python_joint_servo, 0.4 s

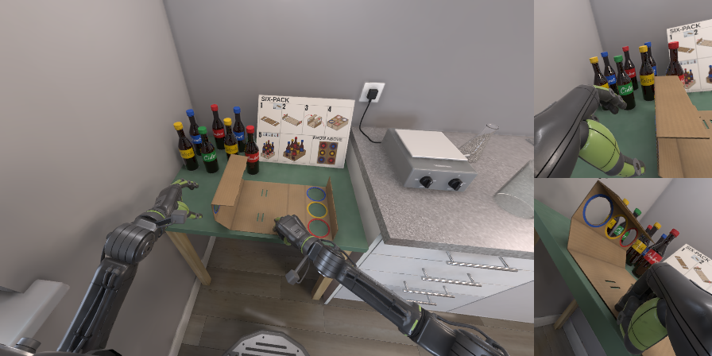R joints 20 29 -58 99 -4 -18 39, 460 15 10, 42 39 -82, 60 56 57, 0, tips 21 44 80, 17 51 125, 6 43 75, -10 40 66, -22 39 60. L joints -11 25 5 135 13 -56 46, 447 263 159, 53 -30 -79, -82 -39 -41, 80, tips 15 1 125, 24 -94 125, 6 -94 125, -10 -40 66, -22 -39 60. Torso joints 455. Base. Head 6 45. Camera 99 9 627, 71 7 -71, 11 -99 0
right.servo_j([0.351, 0.511, -1.011, 1.731, -0.075, -0.310, 0.679])
right.gripper.move(0.000)
right.move_thumb(0.021, 0.044, 0.080)
right.move_index(0.017, 0.051, 0.125)
right.move_middle(0.006, 0.043, 0.075)
right.move_ring(-0.010, 0.040, 0.066)
right.move_little(-0.022, 0.039, 0.060)
left.servo_j([-0.200, 0.437, 0.096, 2.351, 0.219, -0.972, 0.804])
left.gripper.move(0.080)
left.move_thumb(0.015, 0.001, 0.125)
left.move_index(0.024, -0.094, 0.125)
left.move_middle(0.006, -0.094, 0.125)
left.move_ring(-0.010, -0.040, 0.066)
left.move_little(-0.022, -0.039, 0.060)
torso.move(0.455)
base.move(0.000, 0.000, 0.000)
head.move(0.106, 0.784)

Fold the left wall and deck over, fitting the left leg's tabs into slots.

right.servo_j([0.346, 0.503, -1.019, 1.702, -0.076, -0.310, 0.677])
right.move_thumb(0.022, 0.044, 0.080)
right.move_index(0.017, 0.048, 0.123)
right.move_little(-0.022, 0.038, 0.059)
left.servo_j([-0.207, 0.431, 0.056, 2.369, 0.193, -0.957, 0.780])
left.gripper.move(0.063)
left.move_thumb(0.015, -0.011, 0.125)
left.move_index(0.024, -0.086, 0.125)
left.move_middle(0.006, -0.086, 0.125)
left.move_little(-0.021, -0.039, 0.060)
